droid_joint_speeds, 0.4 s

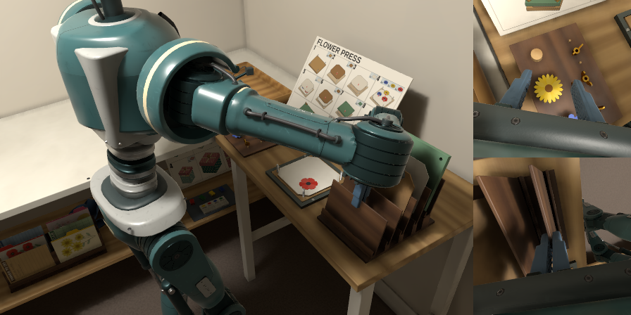R joints 74 69 -98 101 -92 78 130, 365 -363 106, -23 3 -97, -96 14 23, 4. L joints 36 49 -62 99 -122 43 -4, 495 169 67, 42 -44 -79, -72 -69 1, 59. Torso joints 488. Base. Camera -261 -784 793, 45 66 -60, 78 -61 -9

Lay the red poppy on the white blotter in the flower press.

[-0.03, 0.13, -0.02, 0.16, -0.07, -0.02, -0.08, 1.00, 0.00, 0.00, 0.00, 0.00, 0.00, 0.00, 0.00, 0.46, 0.000, 0.000, 0.000, 0.000]
